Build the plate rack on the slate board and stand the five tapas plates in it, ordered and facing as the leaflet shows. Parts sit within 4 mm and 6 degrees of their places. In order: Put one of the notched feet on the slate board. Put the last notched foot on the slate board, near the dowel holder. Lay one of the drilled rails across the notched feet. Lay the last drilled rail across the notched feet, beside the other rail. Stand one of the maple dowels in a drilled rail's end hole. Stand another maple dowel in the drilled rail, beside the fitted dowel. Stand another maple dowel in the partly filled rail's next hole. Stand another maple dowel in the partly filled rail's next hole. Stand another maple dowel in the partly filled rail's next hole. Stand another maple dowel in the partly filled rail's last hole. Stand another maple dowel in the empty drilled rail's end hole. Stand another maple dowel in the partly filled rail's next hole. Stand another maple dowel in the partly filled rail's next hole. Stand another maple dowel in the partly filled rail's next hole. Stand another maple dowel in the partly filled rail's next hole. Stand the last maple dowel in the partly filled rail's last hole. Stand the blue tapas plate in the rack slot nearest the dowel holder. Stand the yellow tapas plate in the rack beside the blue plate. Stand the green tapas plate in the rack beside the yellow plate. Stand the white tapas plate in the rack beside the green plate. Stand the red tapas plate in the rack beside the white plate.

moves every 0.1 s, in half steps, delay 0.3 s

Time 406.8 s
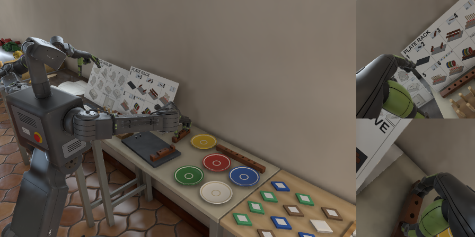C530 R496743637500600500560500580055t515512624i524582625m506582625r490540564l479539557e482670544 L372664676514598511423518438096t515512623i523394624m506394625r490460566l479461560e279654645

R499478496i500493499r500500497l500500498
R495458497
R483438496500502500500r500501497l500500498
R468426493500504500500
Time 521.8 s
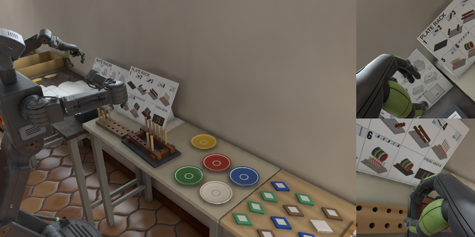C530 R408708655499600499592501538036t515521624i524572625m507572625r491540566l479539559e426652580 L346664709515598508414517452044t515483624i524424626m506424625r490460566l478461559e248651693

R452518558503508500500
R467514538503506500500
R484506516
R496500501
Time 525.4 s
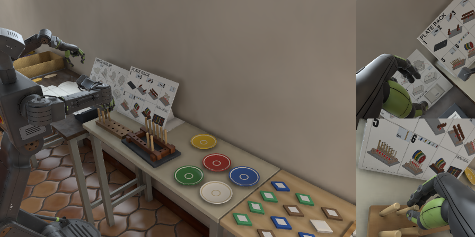C530 R390725678500600500596501527004t516536625i523554625m506555626r490540563l479539557e404666604 L346664709515598508414517452044t515483624i524424626m506424625r490460566l478461559e248651693

R528442459502494499500t499506499i500498499
R546450439502490499500
R557460427500490500500
R560468422498488501500t500507498
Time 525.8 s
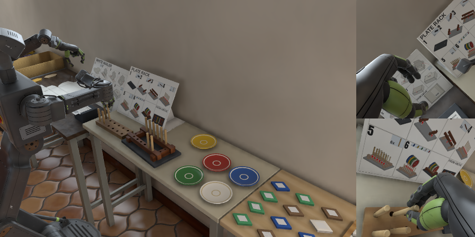C530 R391716675500600500596500528004t516535624i523554625m506555626r490541561l478540555e406662603 L346664709515598508414517452044t515483624i524424626m506424625r490460566l478461559e248651693

R559472420498488501500l501500499e562488415
R559474420500488500500r500501499e556492410
R560478419499488498500t499506498e550494404
R562482418497488500500e542490400
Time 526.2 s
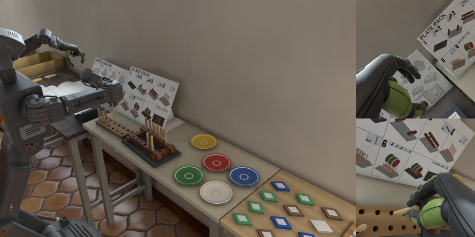C530 R404708660500600500593500536004t515535625i524553625m506555626r490541561l478540555e421656588 L346664709515598508414517452044t515483624i524424626m506424625r490460566l478461559e248651693

R562484418498488501500
R563488419500488500500
R563490419500488500500
R560496419498488501500
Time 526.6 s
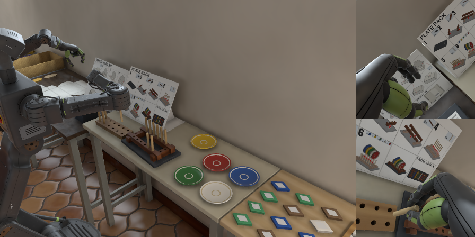C530 R417704643500600500589500545004t515535625i524553625m506555626r490542560l479540554e432654567 L346664709515598508414517452044t515483624i524424626m506424625r490460566l478461559e248651693

R560498419498488501500
R562502418500488500500
R562506418500488500500
R562510421500488500500
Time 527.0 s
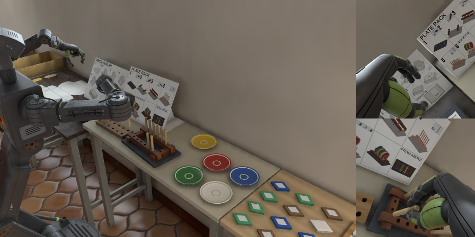C530 R430703625500600500585500553004t515535625i524553625m506555626r490542560l479540554e436653542 L346664709515598508414517452044t515483624i524424626m506424625r490460566l478461559e248651693

R559512423501488502500
R546520439501490502500
R529526460502494499500
R513518481
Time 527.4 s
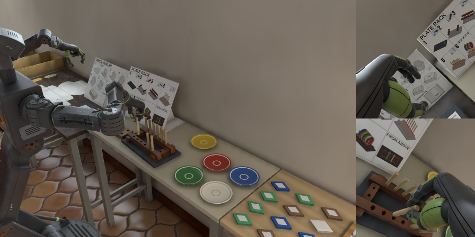C530 R444704608500600500580500561004t515535625i524553625m506555626r490542560l479540554e432655518 L346664709515598508414517452044t515483624i524424626m506424625r490460566l478461559e248651693

R503506495
hold
hold
hold
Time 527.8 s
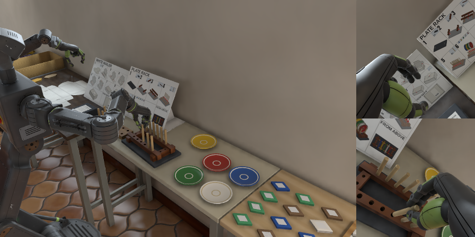C530 R450709600500600500577500564004t515535625i524553625m506555626r490542560l479540554e428656507 L346664709515598508414517452044t515483624i524424626m506424625r490460566l478461559e248651693

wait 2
R497498500
hold
R497498500
hold
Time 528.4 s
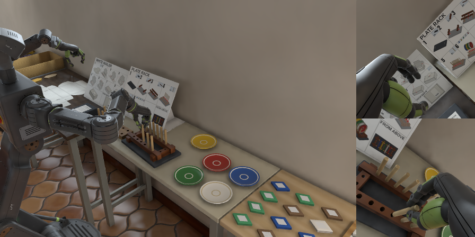C530 R450709600500600500577500564004t515535625i524553625m506555626r490542560l479540554e428656507 L346664709515598508414517452044t515483624i524424626m506424625r490460566l478461559e248651693

hold
R503504497
R506512495
R505514496
R500514497
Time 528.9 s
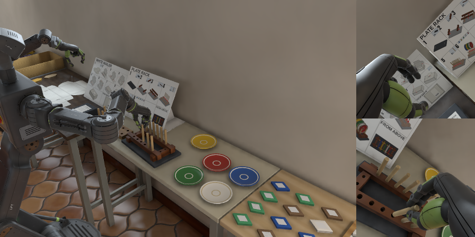C530 R449709600500600500577500564004t515535625i524553625m506555626r490542560l479540554e428656507 L346664709515598508414517452044t515483624i524424626m506424625r490460566l478461559e248651693

R499514498
R499516498
R497518500
R497518500
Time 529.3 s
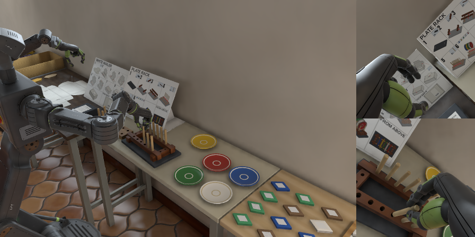C530 R450712600500600500577500564004t515535625i524553625m506555626r490542560l479540554e428657507 L346664709515598508414517452044t515483624i524424626m506424625r490460566l478461559e248651693

R499518498
R499516498
R499508498
hold
